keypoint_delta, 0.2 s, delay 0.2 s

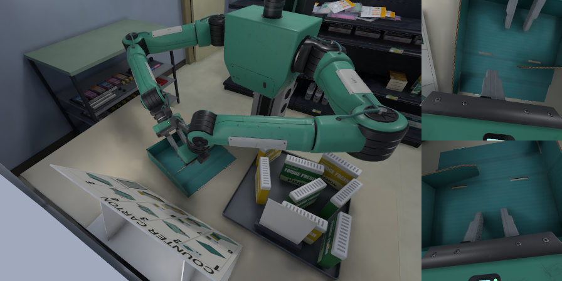R -121 599 560, 48 75 -46, -69 -1 -73, 34. L -68 542 438, -23 94 26, 73 -1 68, 0. Base. Camera 617, 0 71 70, 100 1 0

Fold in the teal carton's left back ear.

R500508500496500496502499502 L421507429499501498499501498
